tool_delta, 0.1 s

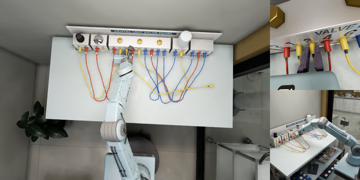R -48 1205 334, 2 64 77, 100 1 -3, 13. Base. Camera 1264, 0 100 9, 100 0 0

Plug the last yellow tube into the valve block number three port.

R499500500500499500487 B500500500
